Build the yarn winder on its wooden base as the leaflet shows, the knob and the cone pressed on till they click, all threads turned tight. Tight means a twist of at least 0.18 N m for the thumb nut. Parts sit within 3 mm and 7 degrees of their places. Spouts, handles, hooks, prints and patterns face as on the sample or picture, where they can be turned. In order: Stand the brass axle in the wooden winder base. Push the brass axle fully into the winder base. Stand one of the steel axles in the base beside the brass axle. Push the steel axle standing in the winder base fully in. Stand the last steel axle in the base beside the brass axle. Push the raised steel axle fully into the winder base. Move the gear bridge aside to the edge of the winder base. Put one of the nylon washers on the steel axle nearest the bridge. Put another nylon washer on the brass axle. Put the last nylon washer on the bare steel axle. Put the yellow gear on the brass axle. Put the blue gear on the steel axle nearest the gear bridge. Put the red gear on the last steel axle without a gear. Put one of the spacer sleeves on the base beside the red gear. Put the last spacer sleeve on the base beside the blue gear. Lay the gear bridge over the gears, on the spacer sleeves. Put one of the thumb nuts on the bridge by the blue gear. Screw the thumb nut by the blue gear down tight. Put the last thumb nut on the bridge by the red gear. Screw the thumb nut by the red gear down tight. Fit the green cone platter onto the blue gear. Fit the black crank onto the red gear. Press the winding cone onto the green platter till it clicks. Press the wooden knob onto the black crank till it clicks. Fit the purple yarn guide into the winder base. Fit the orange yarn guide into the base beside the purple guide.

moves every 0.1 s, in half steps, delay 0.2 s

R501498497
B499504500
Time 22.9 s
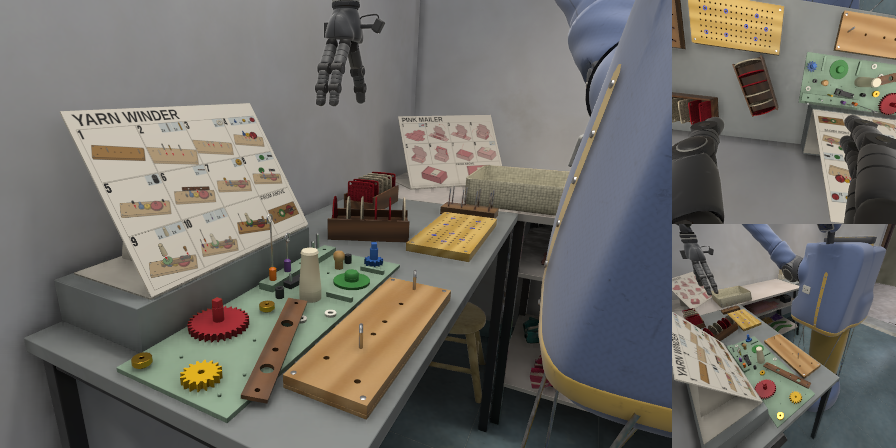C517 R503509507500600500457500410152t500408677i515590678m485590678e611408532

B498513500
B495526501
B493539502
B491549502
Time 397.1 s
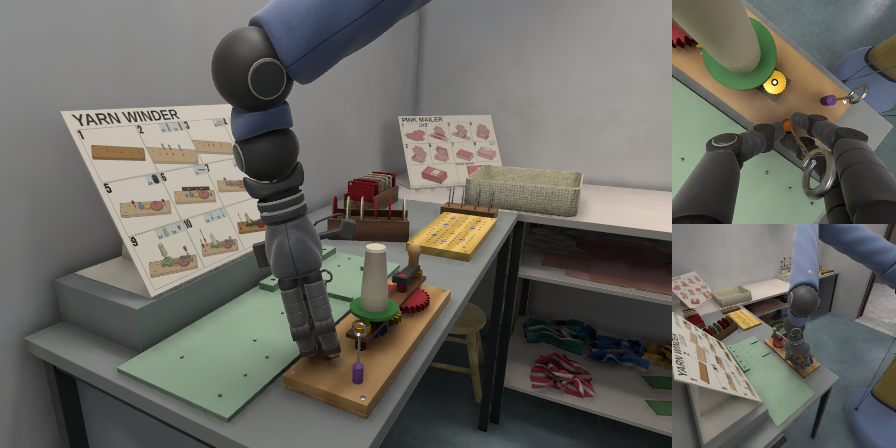C517 R494587380524597497509495401000t500490676i515518678m485505675e564441397

Rt500503499i500496499
Rt500499500i500501500m500501500
Rt500498500i500502500m500503500
Rt500497500i500503500m500504500
Rt500496500i500504500m500505500
Rt500484500i500511499m500515502
Rt500484501m500516503
Ri500504500m500514503
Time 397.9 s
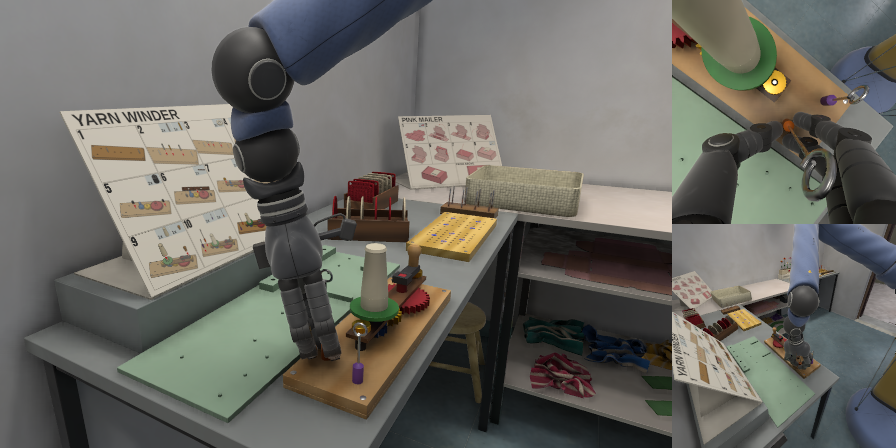C517 R494587380524597497509495401008t500486676i515522679m485510675e564441397

R501496497t500493500
R501496497t500500501i500496500m500501501
R501488497t500502500i500499500m500499500
R501476497t500508498i500496499m500495499
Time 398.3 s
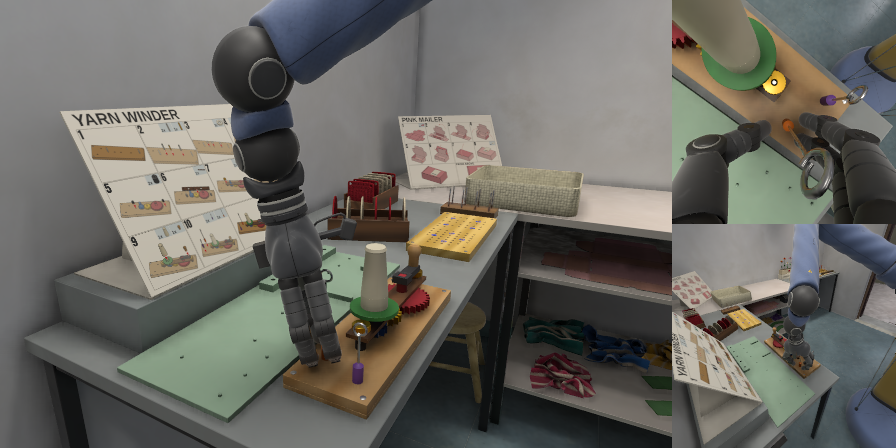C517 R494587380524597497509495401033t500471676i515528678m485525678e564441397

R501470497t500513496i500492497m500491497
R501470497t500513496i500490497m500490497
R501472497t500496502i500500501m500503501
R499472498
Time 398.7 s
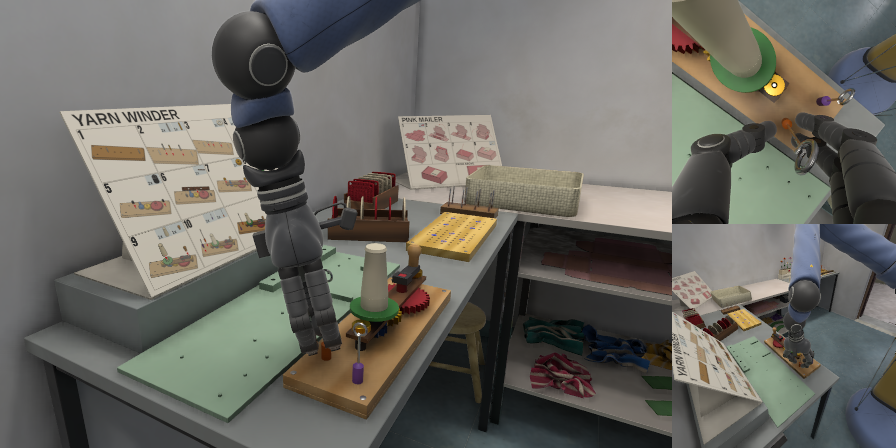C517 R494583380524597497509495401017t500481674i515522676m485519676e565439397

R499468498
R501462497
R501446497
R501428497
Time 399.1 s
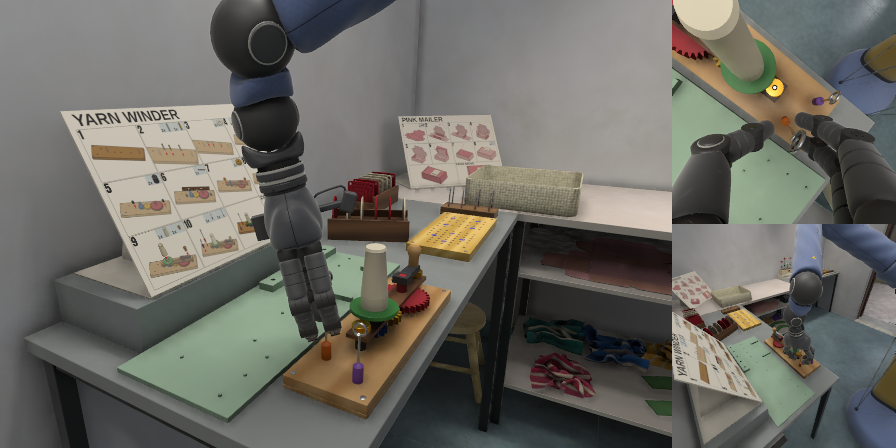C517 R494577380524597497509495401025t500475677i515523678m485523678e567436395

R501410497e520448469
R500398496e516428453
R500396496e517432455
R501402497e519448465
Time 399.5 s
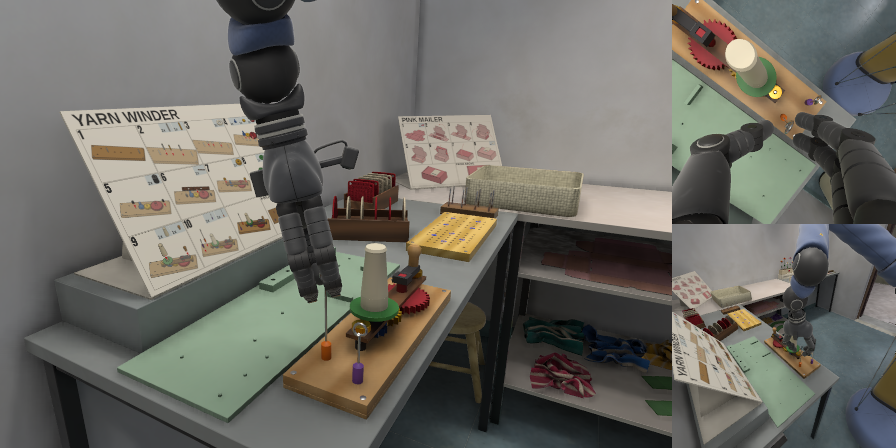C517 R494561380523597497509495401026t500475677i515524678m485523678e572428391

R502422499e514466475
R502444499e508478482
R501470497e501490491
Re496498500
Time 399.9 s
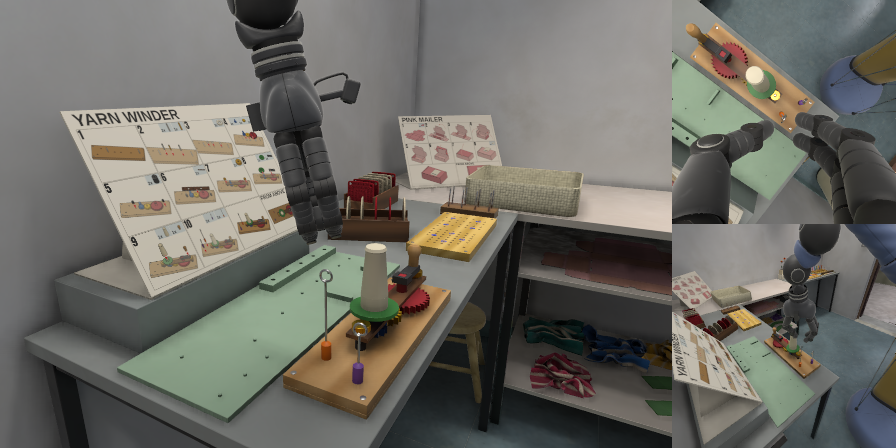C517 R494543380523597497509495401026t500475677i515524678m485523678e577416383

hold
hold
hold
R501496497
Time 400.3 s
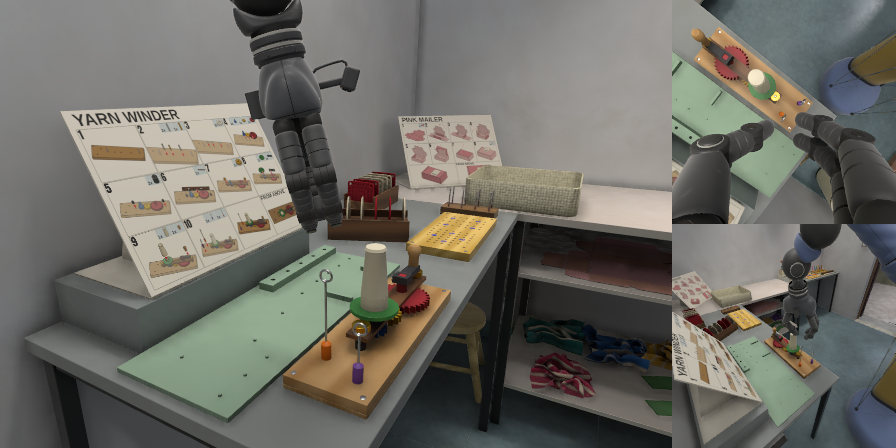C517 R494541380524597497509495401026t500475677i515524678m485523678e577414381

hold
hold
hold
hold
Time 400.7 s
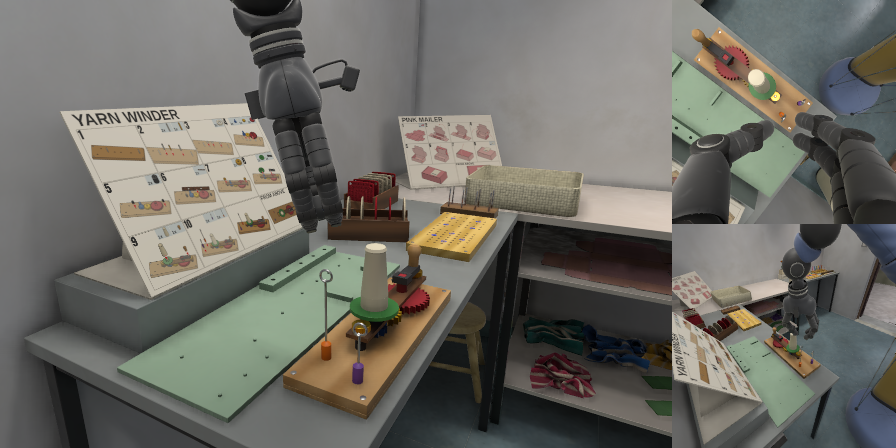C517 R494540380524597497509495401026t500475677i515524678m485523678e577414381

hold
hold
hold
hold
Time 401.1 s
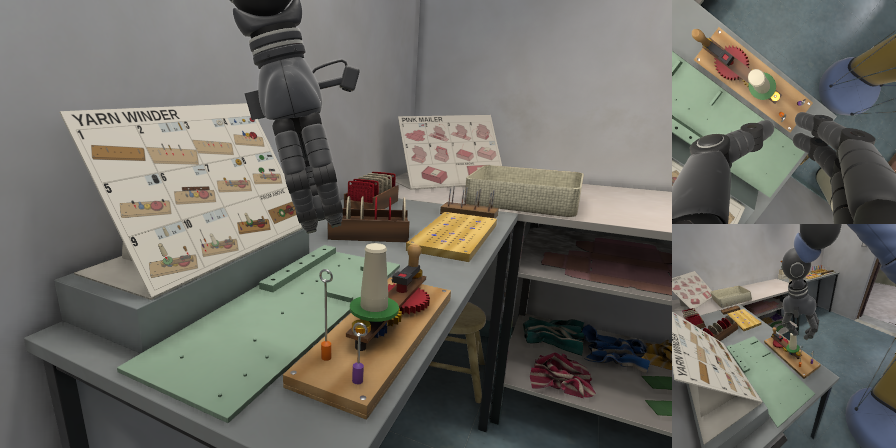C517 R494540380524597497509495401026t500475677i515524678m485523678e577414381

done
